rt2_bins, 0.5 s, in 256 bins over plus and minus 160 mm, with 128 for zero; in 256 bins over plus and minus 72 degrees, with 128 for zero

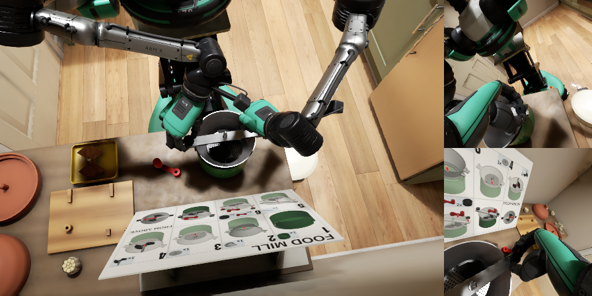R 450 -64 140, 1 1 -100, 54 -84 0, 17, tips 15 30 124, 24 63 125, 6 61 125, -10 43 56, -22 42 51. L 465 113 140, 0 1 -100, 96 28 0, 18, tips 15 -31 124, 23 -64 125, 6 -63 124, -10 -43 56, -22 -42 51. Base. Camera 736 -51 800, -35 9 -93, 24 97 0

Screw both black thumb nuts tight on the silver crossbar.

0 128 127 129 128 128 130 202 126 114 132 130 136 130 128 134 129 128 128 128 128 128 128 128 128 128 128 127 129 200 128 138 130 129 121 130 128 123 129 128 128 128 128 128 128 128 128 128
